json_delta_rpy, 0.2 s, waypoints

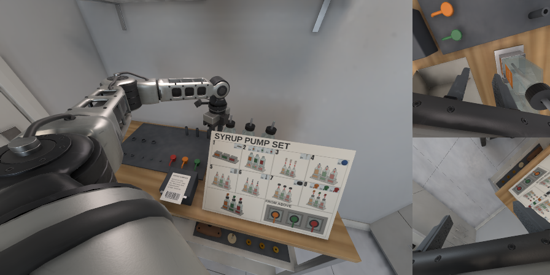R 371 -284 432, 0 0 -100, 0 100 0, 110. L 464 357 169, 0 0 -100, 100 5 0, 42. Base. Head 44 40. Camera 101 60 544, 55 54 -64, 70 -71 0

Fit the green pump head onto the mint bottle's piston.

{"right": {"position": {"x": -0.1, "y": -0.2, "z": -0.1}}, "left": {"position": {"x": -8.2, "y": 3.8, "z": -3.2}, "rotation": {"roll": 0.0, "pitch": 0.0, "yaw": 12.1}}, "base": {"forward": 0.0, "left": -0.1, "turn_left": 0.0}, "head": {"pan": -0.2, "tilt": 0.0}}
